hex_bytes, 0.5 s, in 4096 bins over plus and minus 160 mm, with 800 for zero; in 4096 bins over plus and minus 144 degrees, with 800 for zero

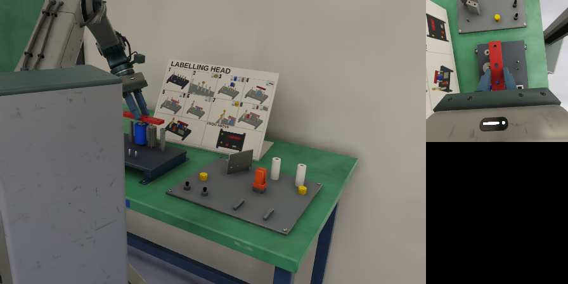R -198 353 1124, 43 87 -25, -50 0 -87, 27. Base. Camera 497, 2 36 93, 100 -5 0

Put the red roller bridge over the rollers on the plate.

7EE7D1819800800800D80800800800
